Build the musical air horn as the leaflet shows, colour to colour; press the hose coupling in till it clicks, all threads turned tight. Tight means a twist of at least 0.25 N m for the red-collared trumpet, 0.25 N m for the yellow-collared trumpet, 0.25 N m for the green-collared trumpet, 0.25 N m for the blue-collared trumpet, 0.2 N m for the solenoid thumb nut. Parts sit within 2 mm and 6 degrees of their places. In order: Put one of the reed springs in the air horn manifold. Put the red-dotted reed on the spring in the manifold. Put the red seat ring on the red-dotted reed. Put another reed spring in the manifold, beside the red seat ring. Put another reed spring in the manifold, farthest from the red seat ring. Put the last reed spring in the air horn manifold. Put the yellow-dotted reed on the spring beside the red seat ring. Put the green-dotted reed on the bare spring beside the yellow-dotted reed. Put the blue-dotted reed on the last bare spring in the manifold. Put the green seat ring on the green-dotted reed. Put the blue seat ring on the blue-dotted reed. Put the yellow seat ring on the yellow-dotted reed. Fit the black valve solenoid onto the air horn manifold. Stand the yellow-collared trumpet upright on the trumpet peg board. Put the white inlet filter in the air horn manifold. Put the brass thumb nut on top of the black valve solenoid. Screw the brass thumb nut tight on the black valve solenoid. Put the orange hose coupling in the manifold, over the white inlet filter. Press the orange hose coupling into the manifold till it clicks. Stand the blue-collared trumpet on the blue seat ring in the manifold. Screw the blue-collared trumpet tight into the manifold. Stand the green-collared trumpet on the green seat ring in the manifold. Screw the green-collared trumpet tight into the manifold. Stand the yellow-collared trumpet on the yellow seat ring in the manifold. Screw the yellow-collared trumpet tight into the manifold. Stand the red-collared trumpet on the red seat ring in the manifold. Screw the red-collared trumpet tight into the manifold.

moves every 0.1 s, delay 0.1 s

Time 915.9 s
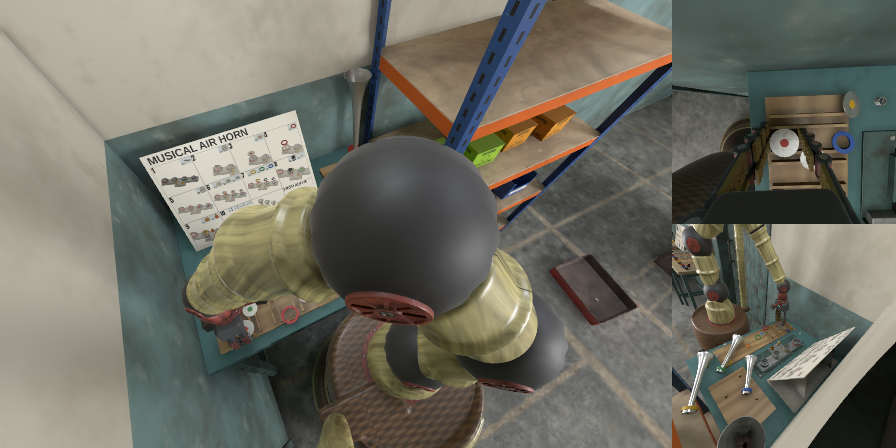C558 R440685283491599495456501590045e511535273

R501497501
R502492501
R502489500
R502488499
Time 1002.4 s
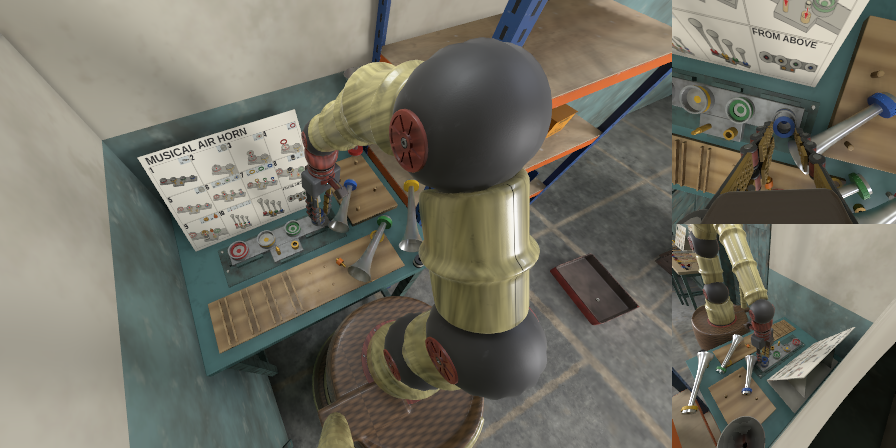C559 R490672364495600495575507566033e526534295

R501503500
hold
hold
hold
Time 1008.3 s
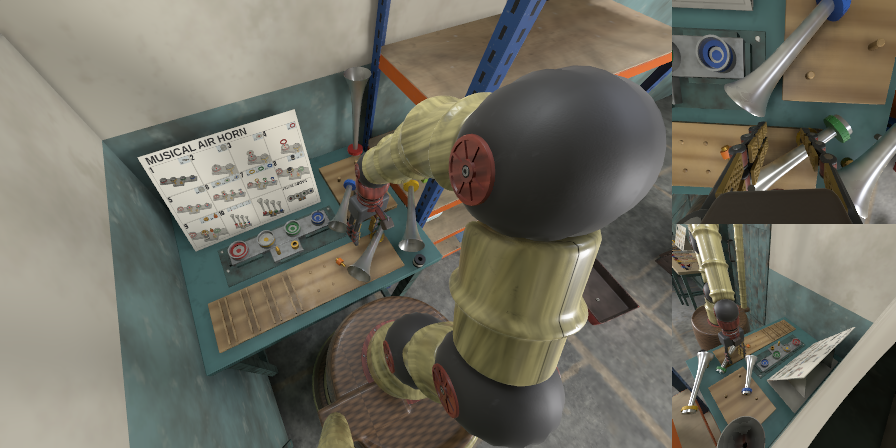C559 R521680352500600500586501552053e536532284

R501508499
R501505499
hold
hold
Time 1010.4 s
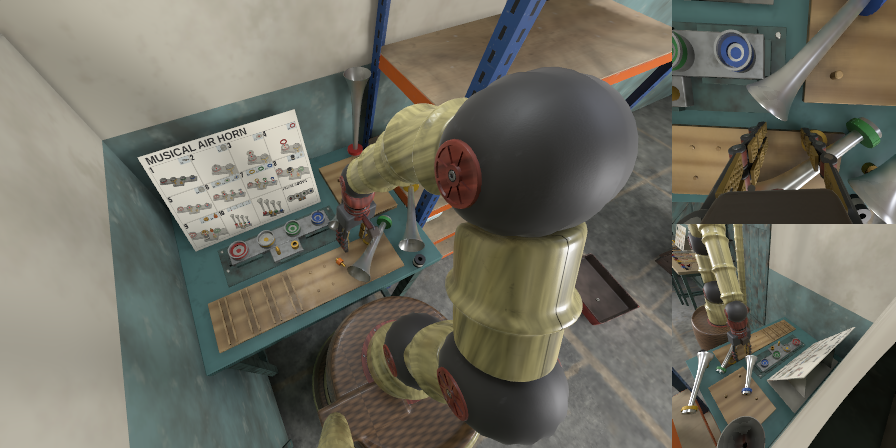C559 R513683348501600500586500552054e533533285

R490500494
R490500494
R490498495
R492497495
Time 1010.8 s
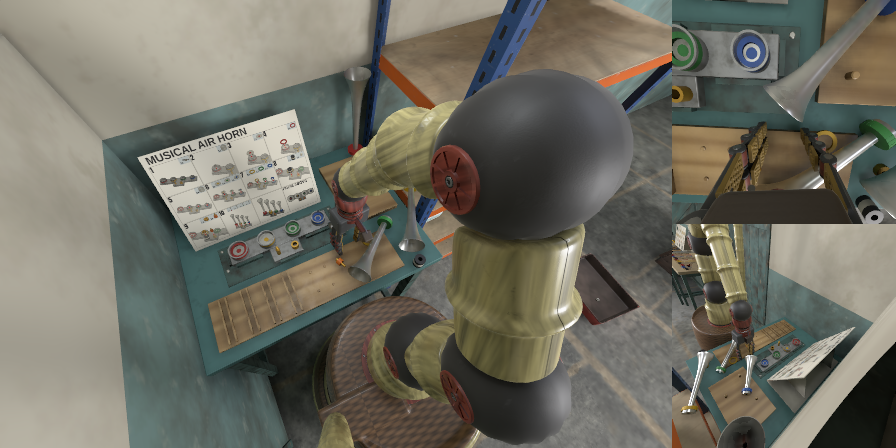C559 R509684345500600500586500552053e532533285

R495494497
R501492499500499500500
R509492501500495500500
R516494502500491501500
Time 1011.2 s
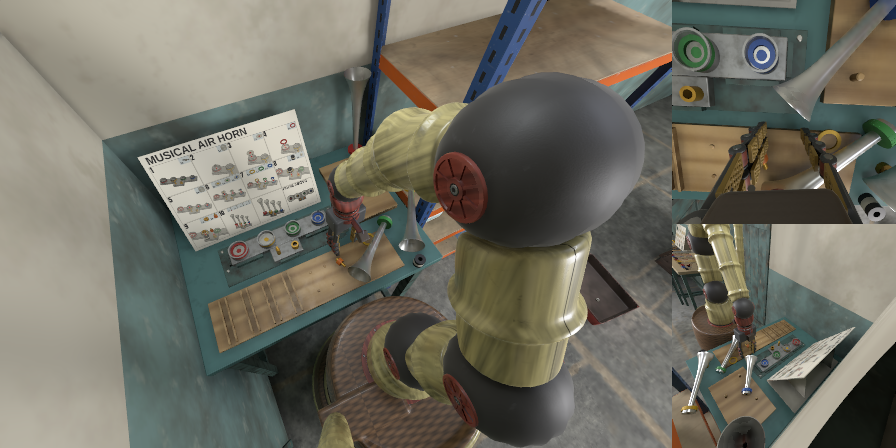C559 R507682345500600500585500553053e532533283

R521495504500488501500
R523496504500487500500
R521496504500487499500
R518497503500489499500
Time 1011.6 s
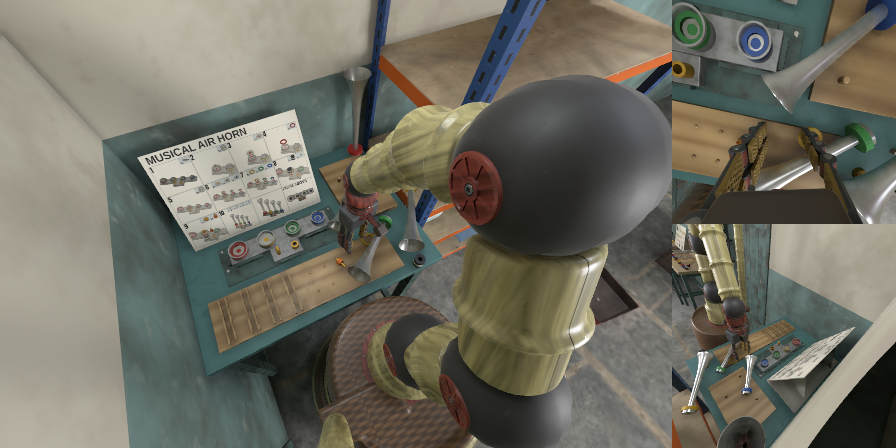C559 R515681346499600500575501567053e535532281

R511498502
R505499500500498499500
hold
hold
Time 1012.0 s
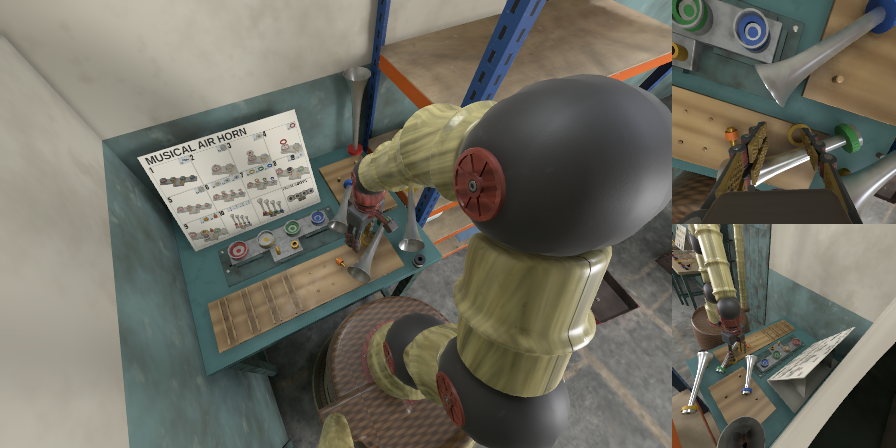C559 R519680347500600499569501572053e535532281

hold
hold
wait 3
R505499504
R510500508501501501500
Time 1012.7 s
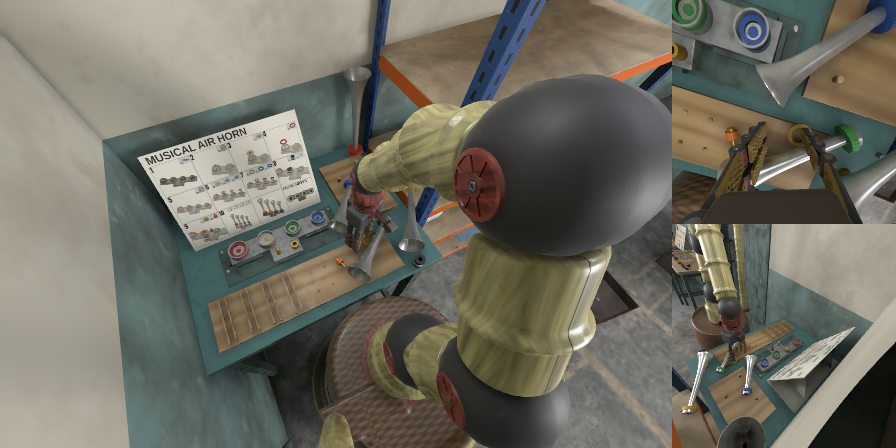C559 R519680347500600499569500572053e535532281

R512502511
R512503510500502500500
R509505507
R505507503
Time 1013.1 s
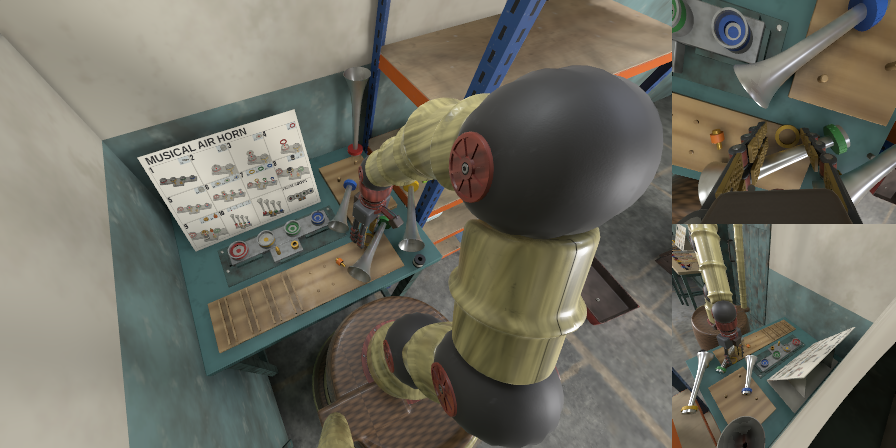C559 R523681351499600500570501571053e536533285

R502507500
R501505499
hold
hold
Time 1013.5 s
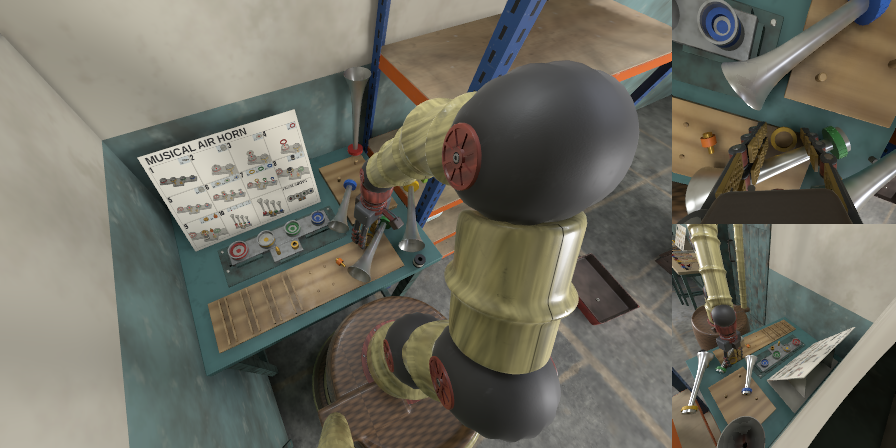C559 R524684352500600500571500571054e535534288

R500500499500500500485
hold
hold
hold
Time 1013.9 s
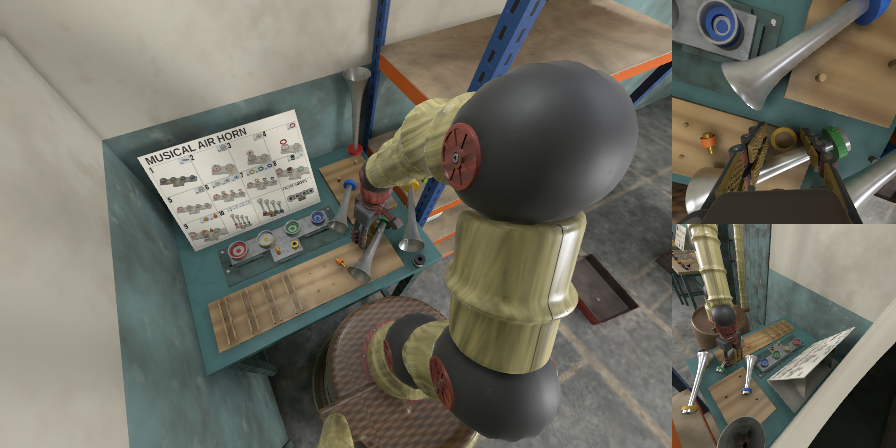C559 R524684352500600500571500571053e535534288

hold
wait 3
R501500500
R500498500
R499495501
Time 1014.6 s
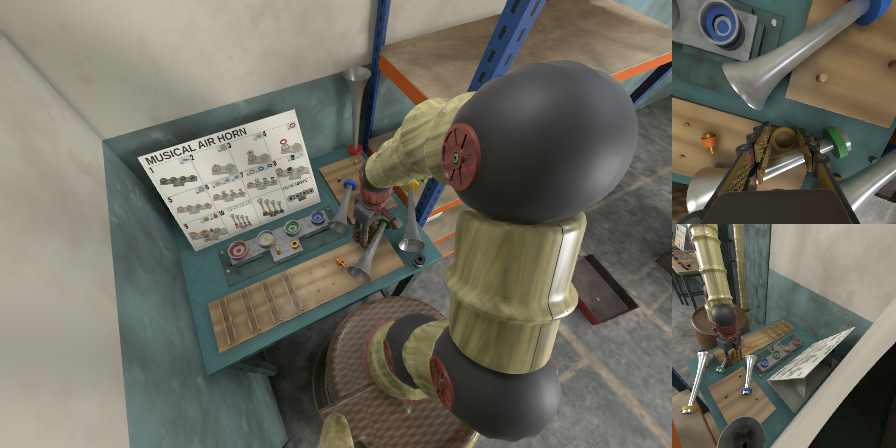C559 R524684352500600500571500571041e535534288

R496494502
R493495503
R491494504
R492491504
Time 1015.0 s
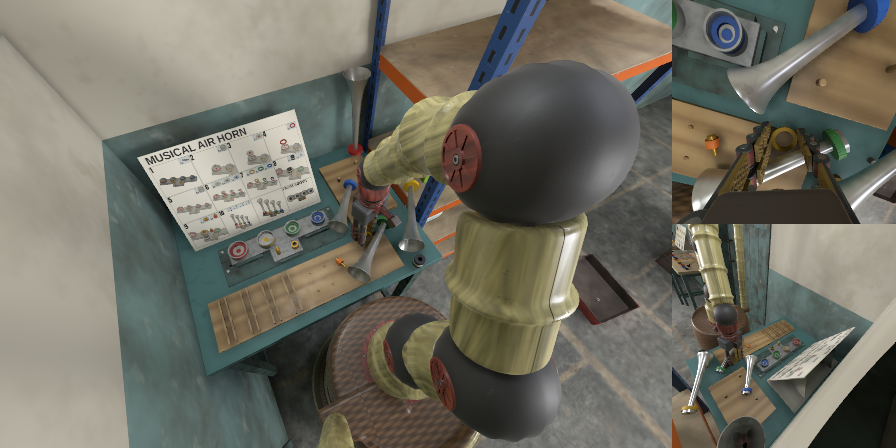C559 R522683353500600500571500571041e535534288

R494488503
R497488501
R499492500
R500496500
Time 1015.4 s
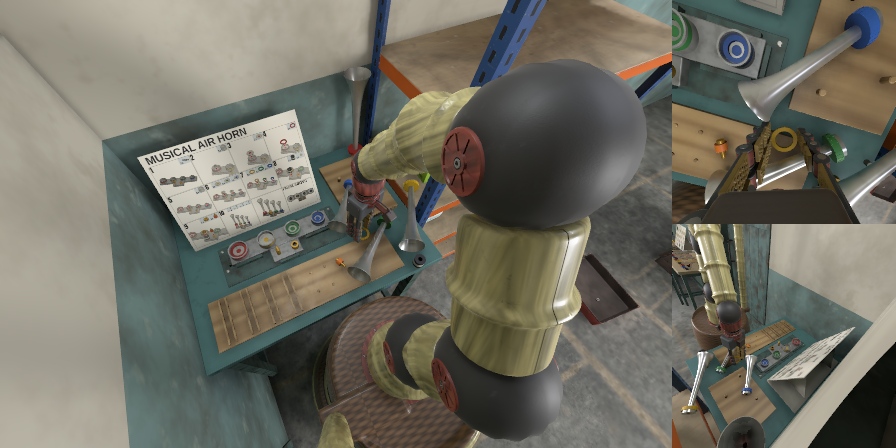C559 R519679354500600500571500571041e535533286

hold
hold
R501489499
R500478498
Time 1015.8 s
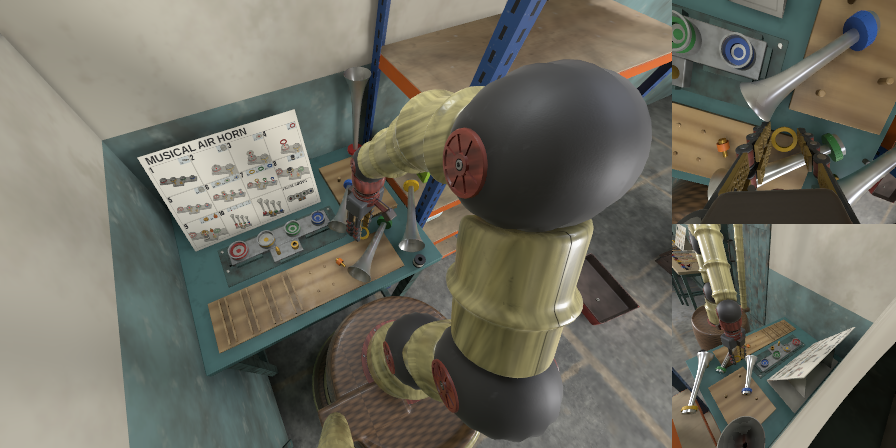C559 R519679354500600500571500571041e535533286

R494473494
R485476488
R473482480
R463489472500501501500
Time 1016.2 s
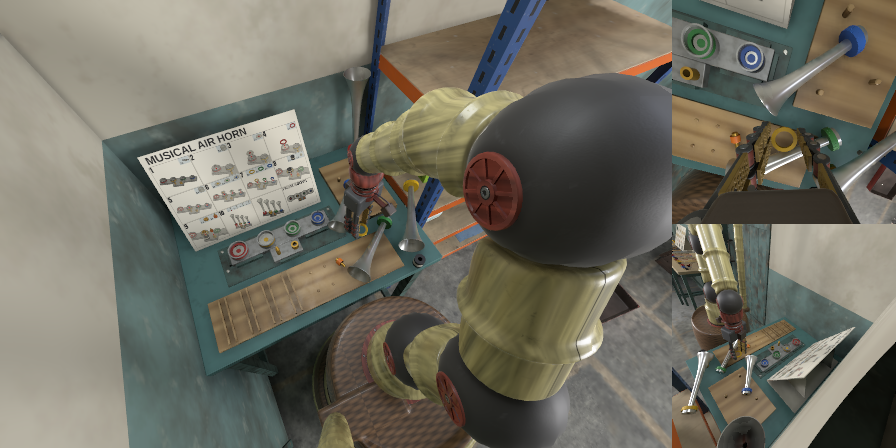C559 R516670352500600500571500571041e536530278

R455495469
R450498472499501502500
R446499481499502502500
R444500491
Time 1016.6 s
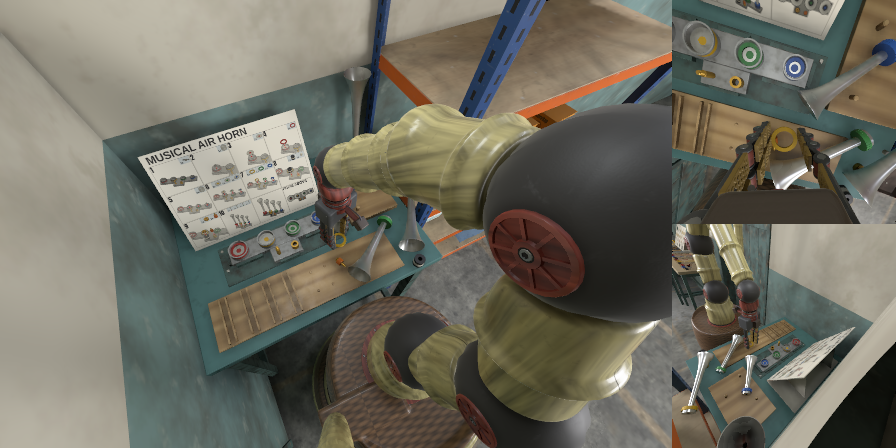C559 R498667341501600501572499570041e536529272

R443499501499501502500
R444499507499501502500
R444499513499502502500
R446500516
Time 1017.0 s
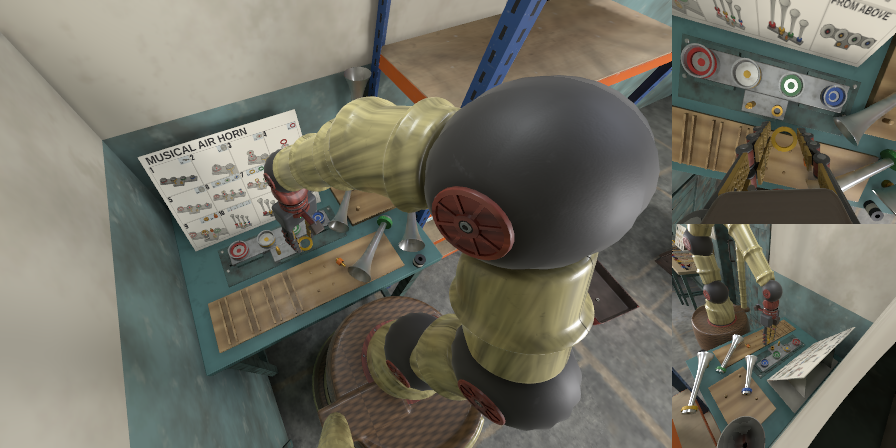C559 R475667340501600501573499568041e528531280

R451501517500501502500
R458502514
R470503510
R481504507
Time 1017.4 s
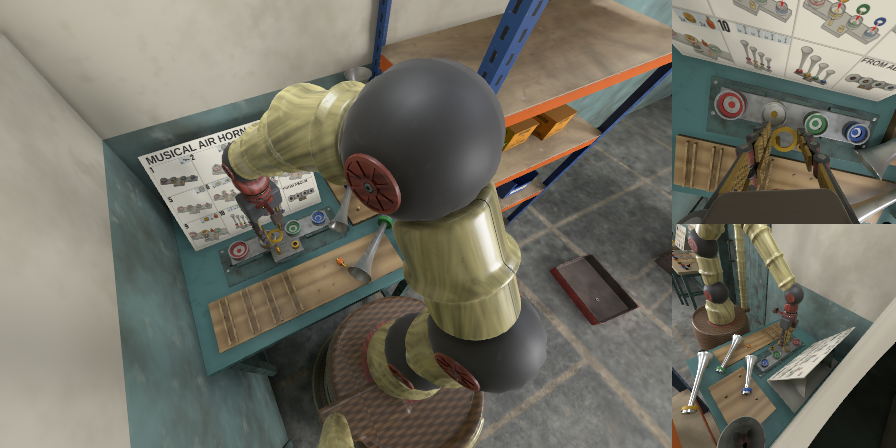C559 R455668346500600500574500567041e515534289

R489506504
R493508503500501501500
R497510501
R500510500
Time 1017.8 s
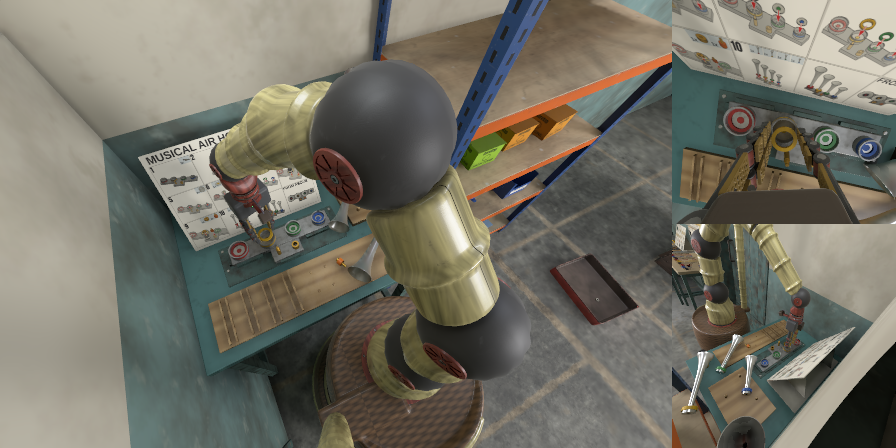C559 R448671349499600500575501566041e510537293

R501506499
hold
R501499500
hold
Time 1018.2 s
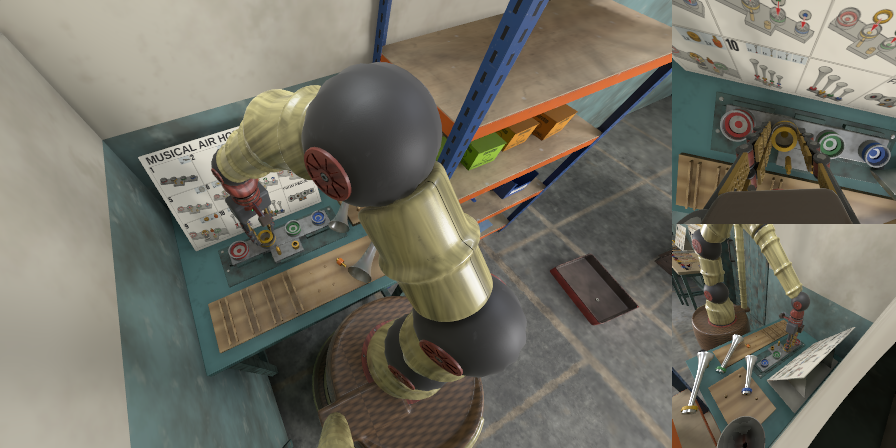C559 R448674349499600500575501566041e509538294

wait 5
R502500499
R502502499
hold
R501500500
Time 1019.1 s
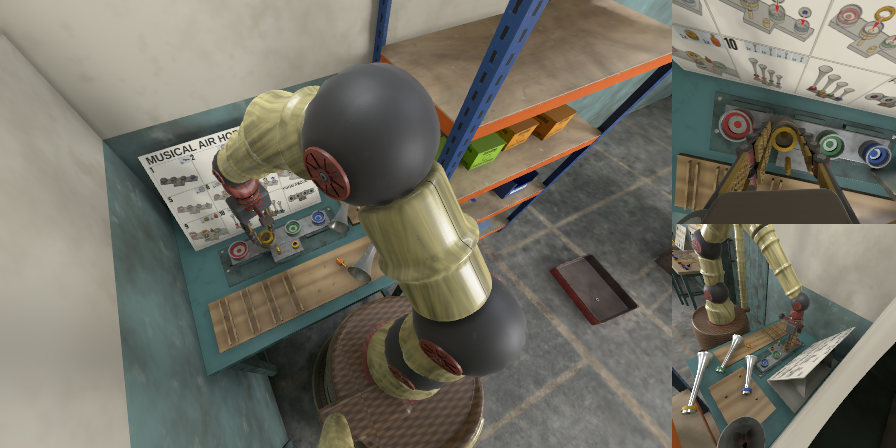C559 R448674349499600500575501566041e508538295

hold
hold
R502498499501500500510
hold
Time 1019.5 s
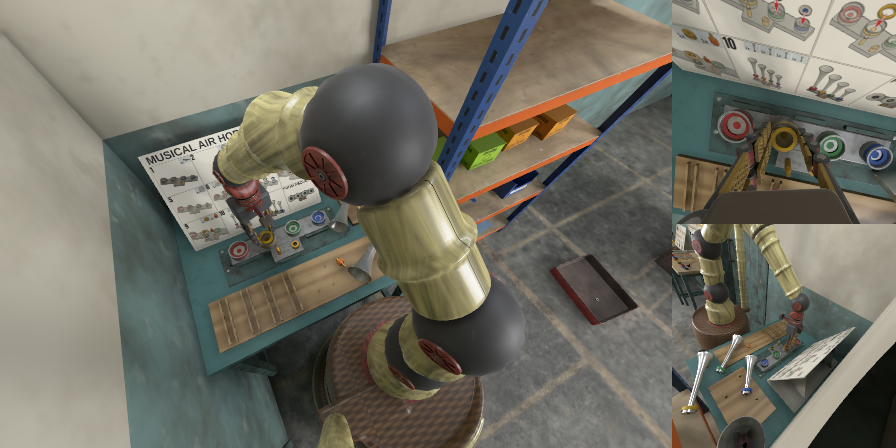C559 R448675349499600500575501566041e508538295

R501498499
hold
hold
hold
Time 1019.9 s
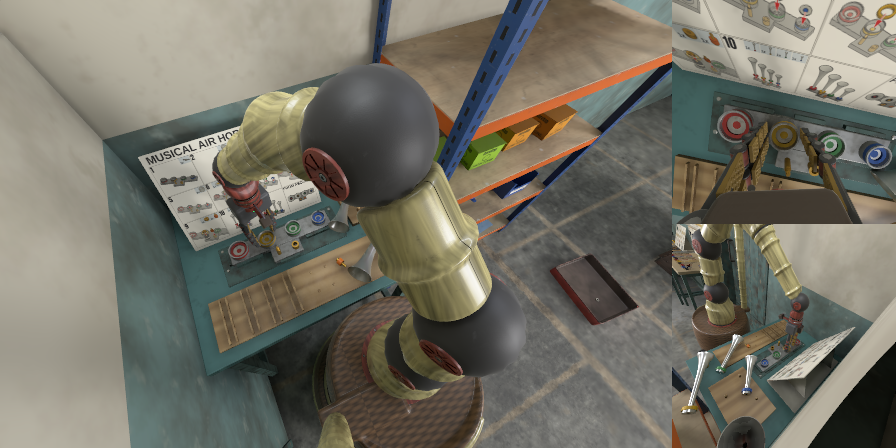C559 R448675349499600501575500566052e508538295

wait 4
R501488500500500500494
R504477499
R517469497500501500500
R533470495500502500500
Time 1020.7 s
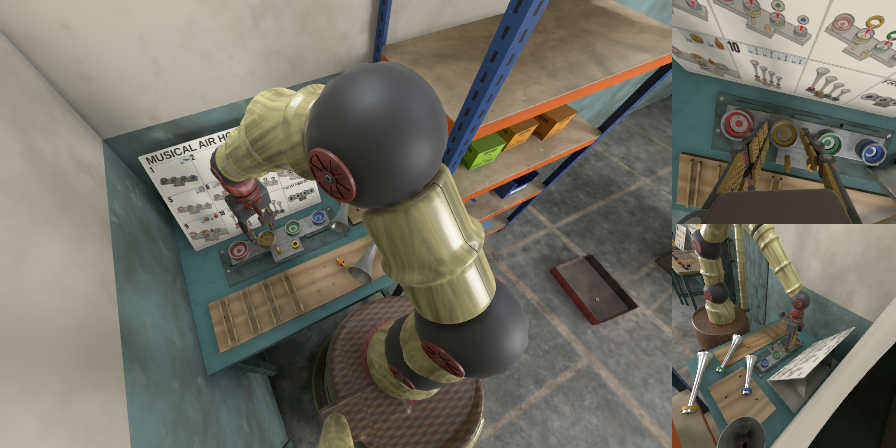C559 R449671349499600501575500566052e511536293

R545478494500503500500
R552489492499503500500
R556497491499504499500
R556499492500504499500
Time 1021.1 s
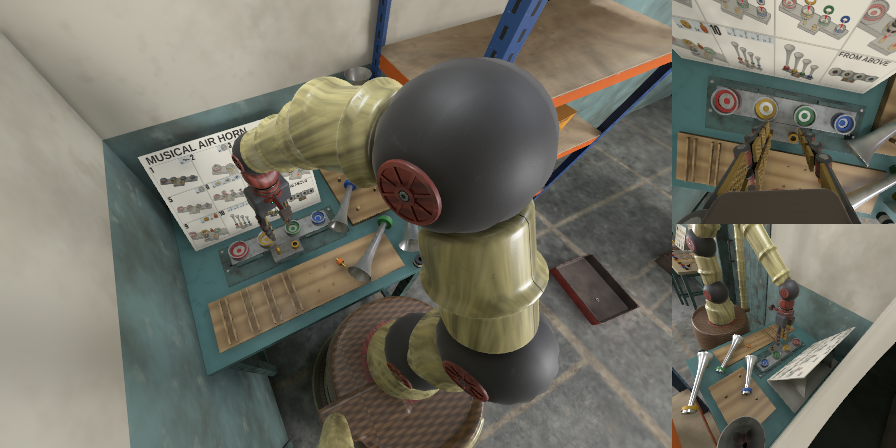C559 R465662346498600501577501564046e523531284

R556499492500504499500
R557499492500503499500
R557499492500503498500
R557499491500504498500
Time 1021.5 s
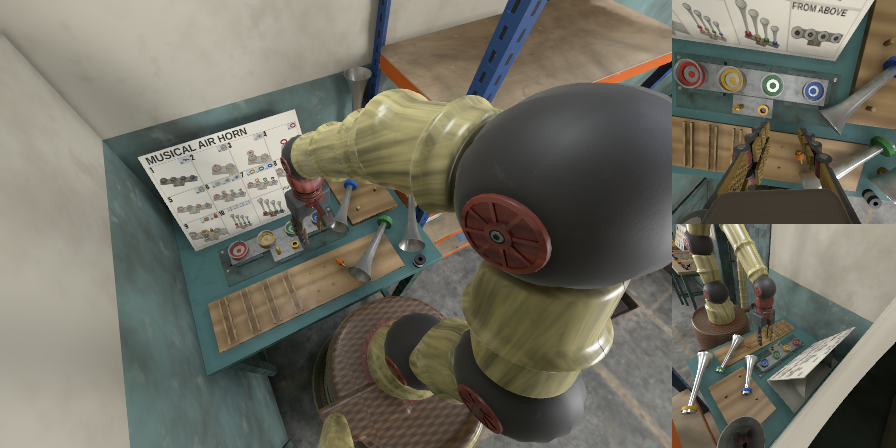C559 R487662343498600501581501559046e534529274

R556499491499504498500
R557499491499504498500
R557500492500504498500
R557500492500504498500
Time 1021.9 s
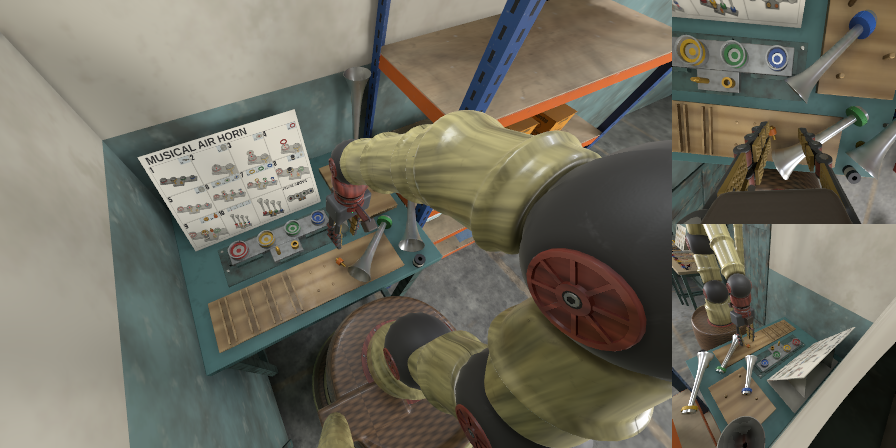C559 R510662340498600500584502555046e540529264

R557499492500503498500
R557499492500503498500
R557499491500504498500
R557500491500504498500
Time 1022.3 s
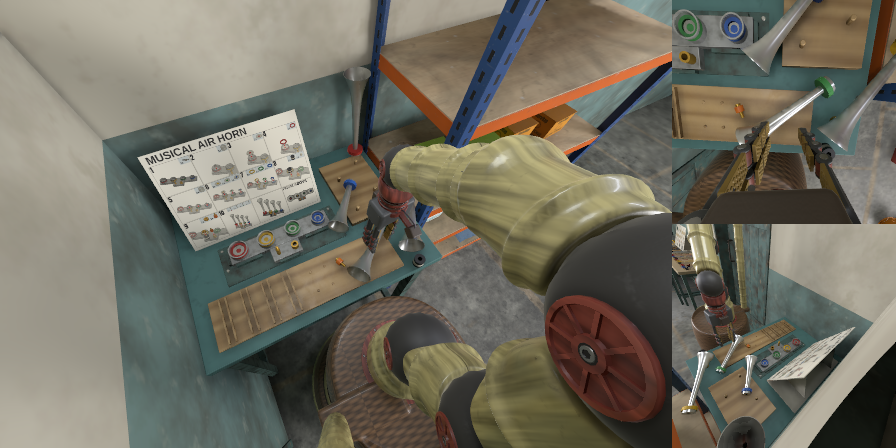C559 R532662337498600500586502551046e540529255

R556502492500504498500
R553506492500503498500
R542516494499503497500
R529525495
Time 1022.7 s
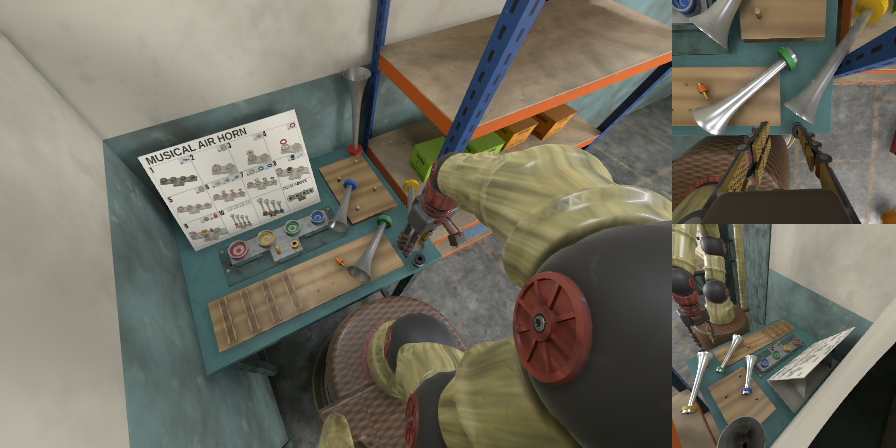C559 R554664334497600500589502546046e536529255

R515527497
R506521499
R502511499
hold
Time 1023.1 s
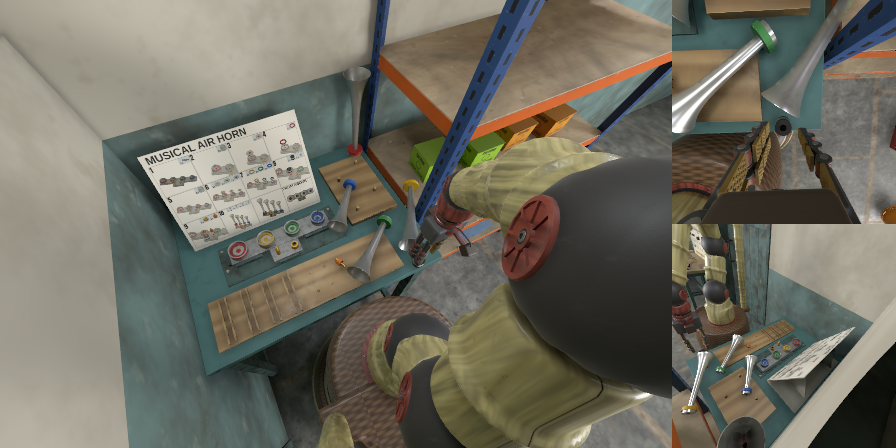C559 R562674332499600499589501545046e538530264

R500499499
R500499499501500500500
hold
hold
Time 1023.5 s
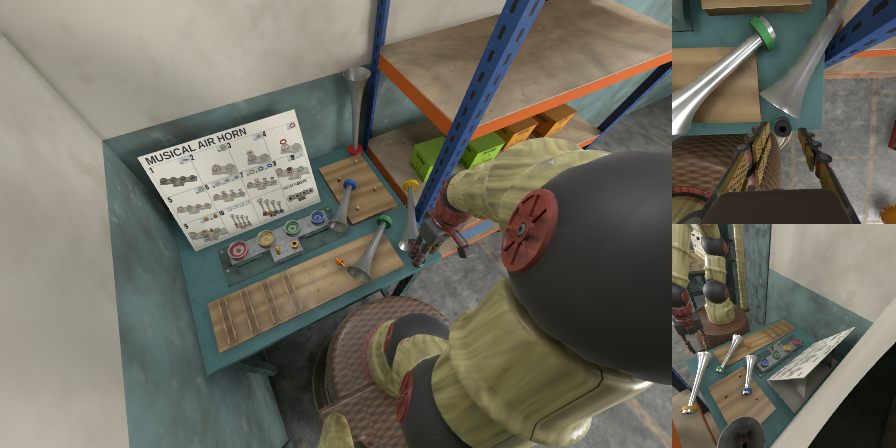C559 R562675332500600500589500545046e538530265

hold
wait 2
R500505500
R500510500
R500514499
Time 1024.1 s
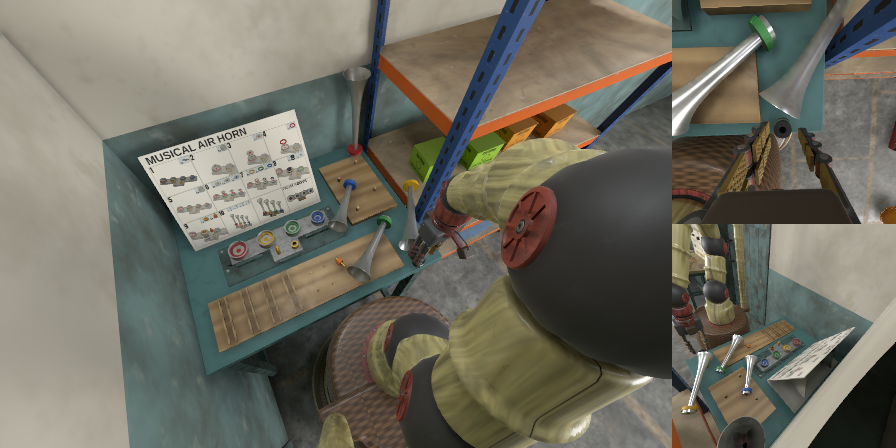C559 R562677332500600500589500545046e539530266

R500513499
R499513499
R499511499
R500506499
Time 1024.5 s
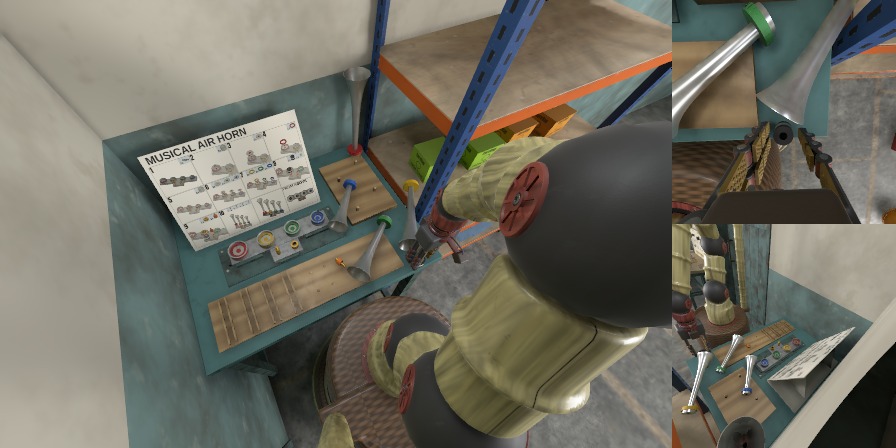C559 R561683332500600500589500545046e540532271

hold
hold
hold
hold
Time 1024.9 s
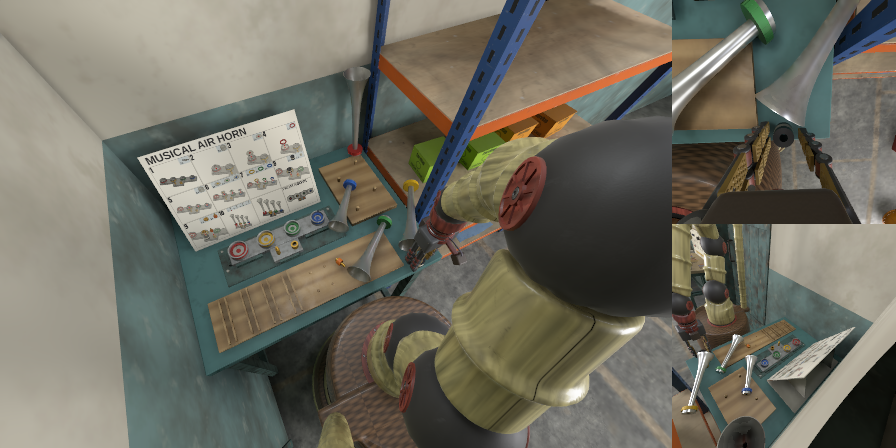C559 R561684332500600500589500545046e541532273

hold
R500499500500500500479
hold
R500499499
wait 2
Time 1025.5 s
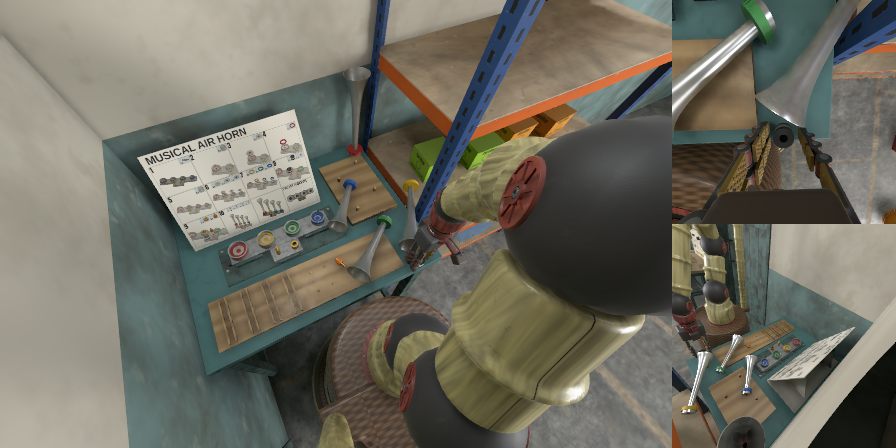C559 R561684332500600500589500545045e541532273

hold
hold
hold
hold
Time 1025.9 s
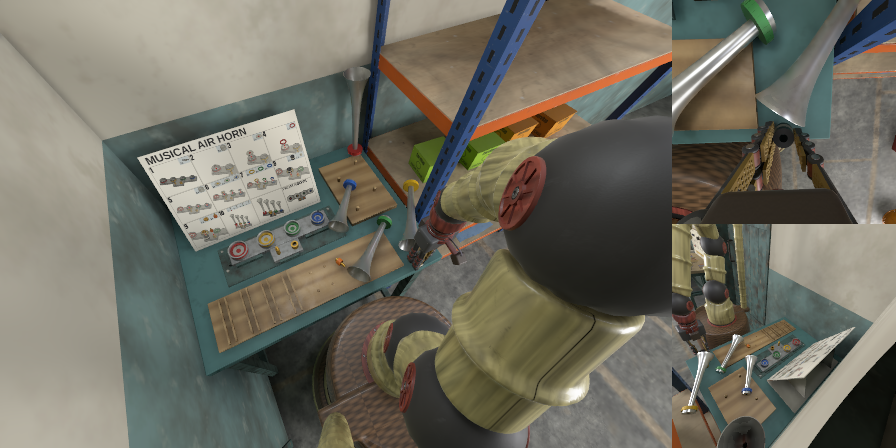C559 R561684332500600500589500545030e541532273

hold
R501493499
R501483499
R497470500
R490458500
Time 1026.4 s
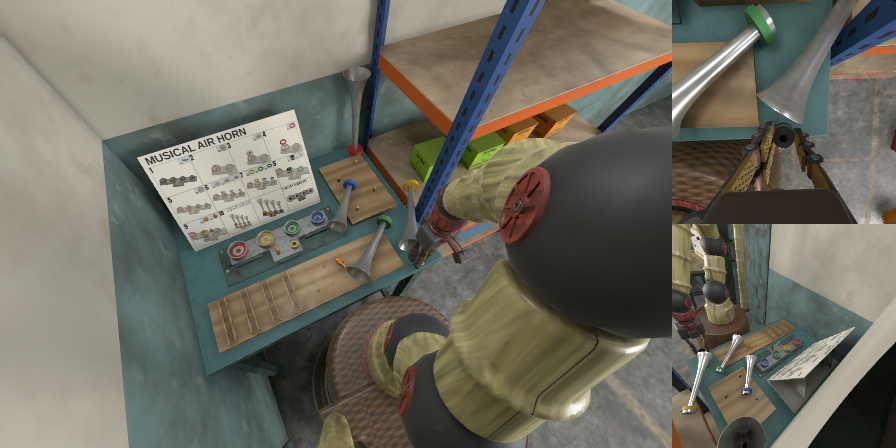C559 R561680332500600500589500545030e540531270

R477458500
R462469501
R451484502
R446493503
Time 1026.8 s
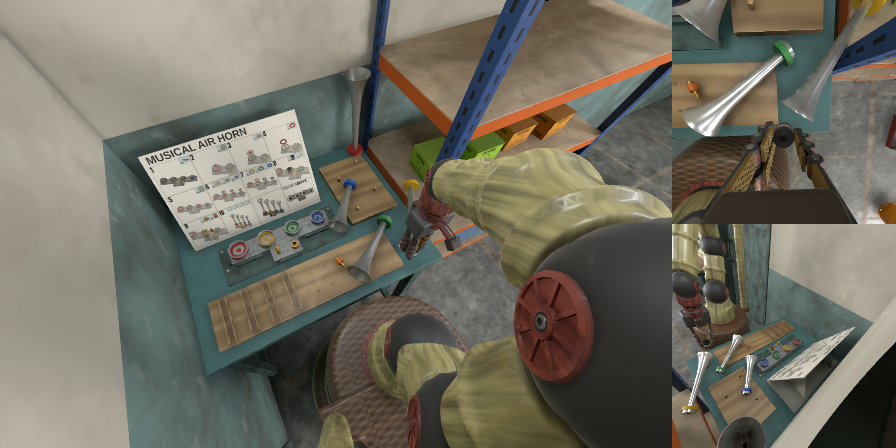C558 R550665333502600500590498544030e537530255

R444497502
R444497502
R444498502
R444498502
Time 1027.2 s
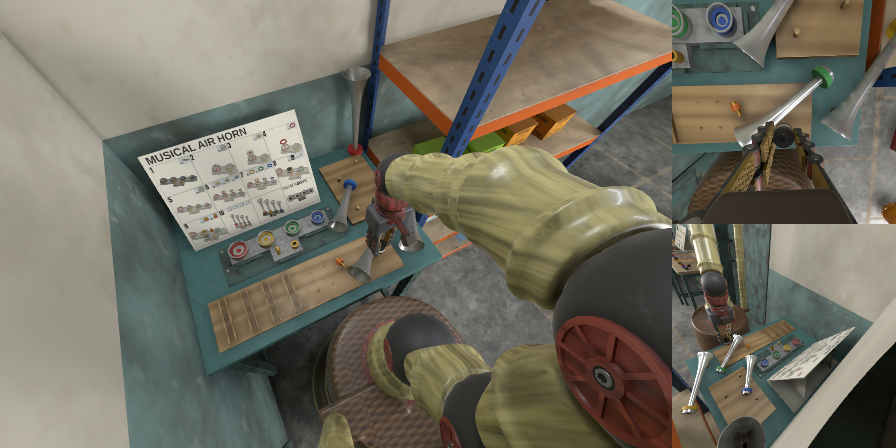C559 R527664334502600500589498545030e541529254

R444498502
R445498501
R445498501
R445498502
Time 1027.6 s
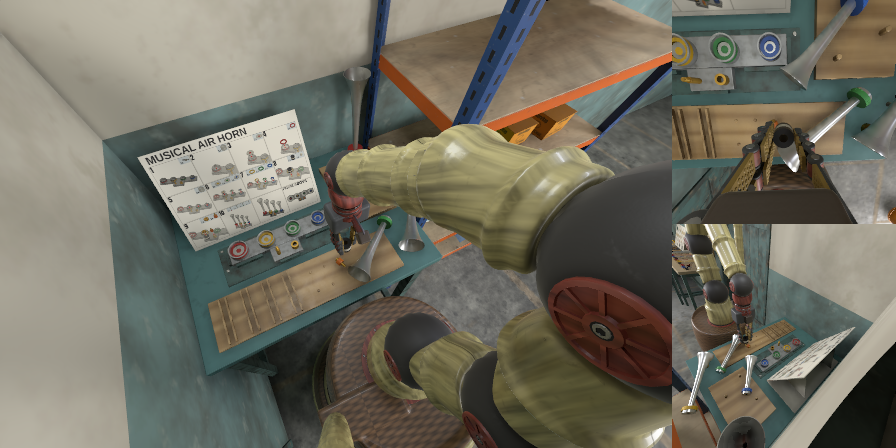C559 R505664335502600500589498545030e541529262

R444498502
R444498502
R445498502
R447498502
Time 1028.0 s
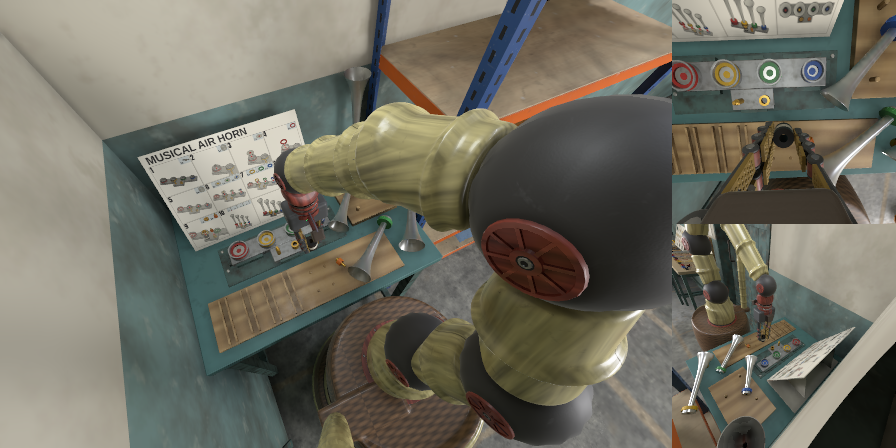C559 R482663336502600500589498545030e535529272

R453499501
R464500501
R475501500
R483502500500500502500
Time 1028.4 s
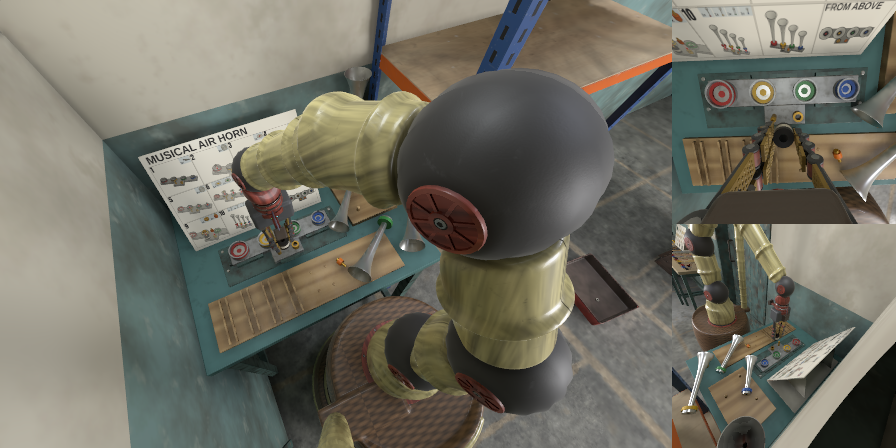C559 R464663337501600500589499545030e525530280

R489504500
R494506500
R498506500
hold
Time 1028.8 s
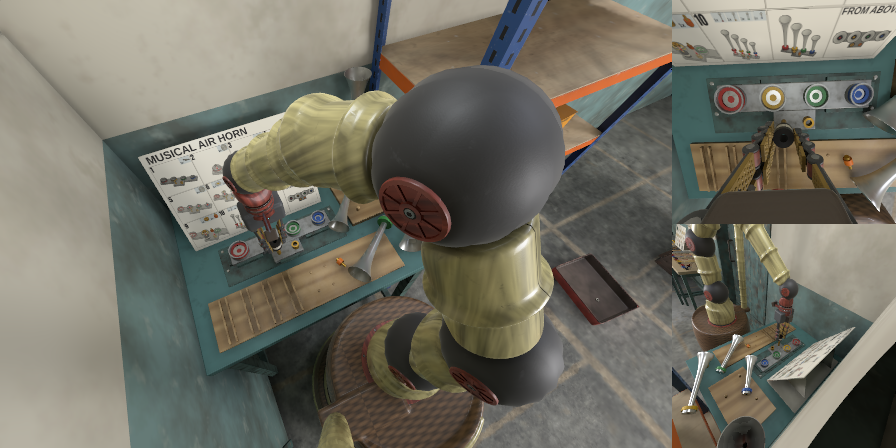C559 R460666337500600500589500545030e521531283

hold
hold
hold
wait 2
R501502500
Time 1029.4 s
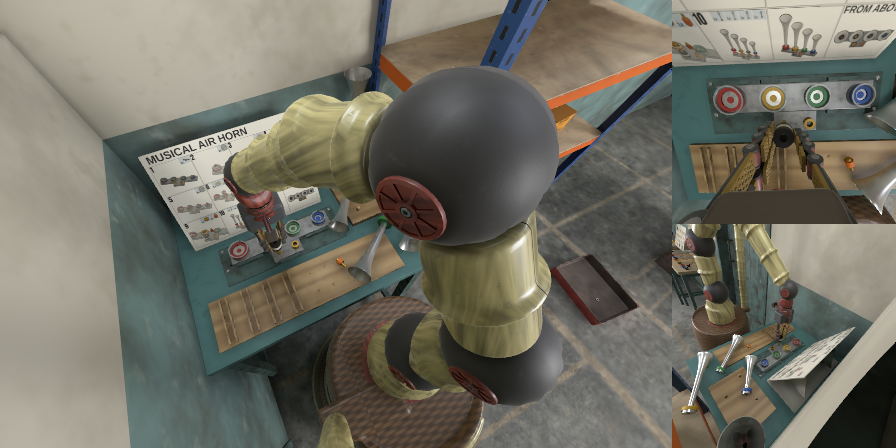C559 R460667337500600500589500545030e521532283

R501505500
R502506500
R502505499
R501508499
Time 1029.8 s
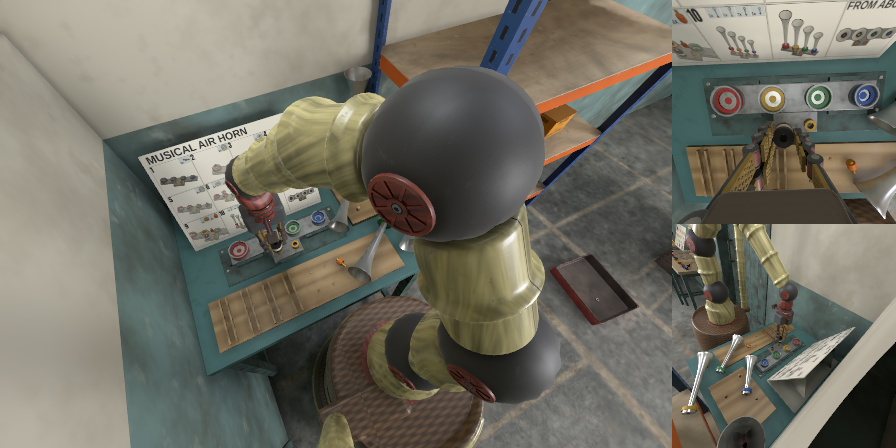C559 R460669337500600500589500545030e520532284

R501511499
R501513500
R501514499
R501513499
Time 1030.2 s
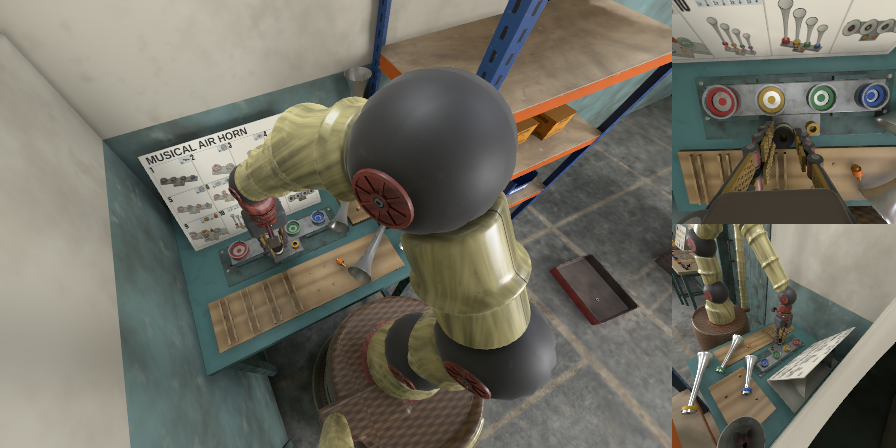C559 R460674337500600500589500545030e517534286

R502510499
R501505499
hold
hold
